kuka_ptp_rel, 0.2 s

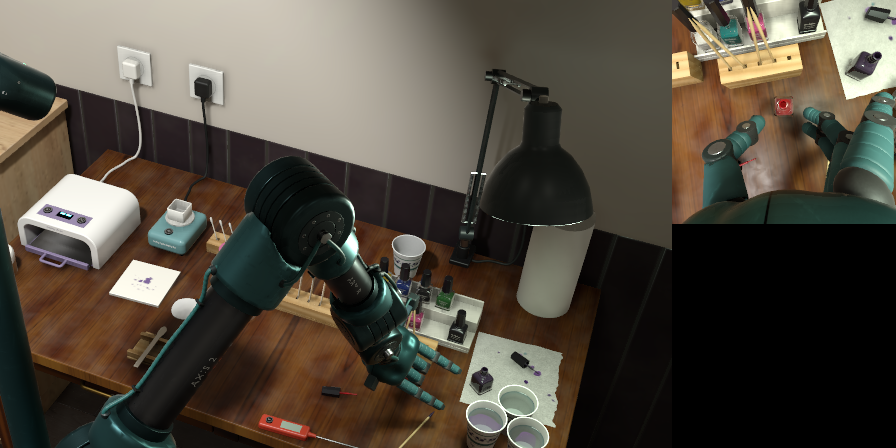R joints -9 34 126 -15 -12 65, 573 176 68, 47 33 -82, 58 -82 -1, 46, tips 0 -33 144, 35 98 133, 12 31 146, -12 31 146, -35 98 133. Camera -64 -776 1299, 35 69 -63, 91 -41 6

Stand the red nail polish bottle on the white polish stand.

PTP_REL {A1 -0.85, A2 3.29, A3 -2.09, A4 0.39, A5 -1.37, A6 0.48}
GRIP(41.1)
SET_thumb({thumb_x 0.0, thumb_y -1.2, thumb_z 0.9})
SET_index({index_x 0.0, index_y 1.1, index_z -0.1})
SET_middle({middle_x 0.0, middle_y 0.5, middle_z 0.0})
SET_ring({ring_x 0.0, ring_y 0.5, ring_z 0.0})
SET_little({little_x 0.0, little_y 1.1, little_z -0.1})
